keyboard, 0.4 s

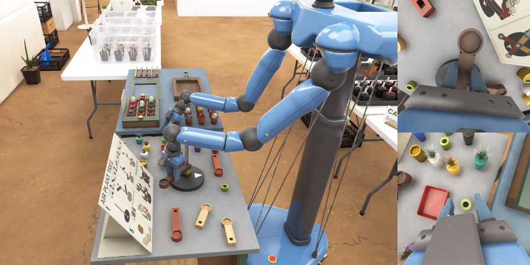R -165 919 1460, -52 78 -35, -57 0 82, 51. L -91 908 1076, 0 100 0, -78 0 62, 29. Base. Camera 989, 1 53 85, 100 -2 0

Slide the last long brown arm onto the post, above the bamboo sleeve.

R> a1 f39 w1 L> s1 z13
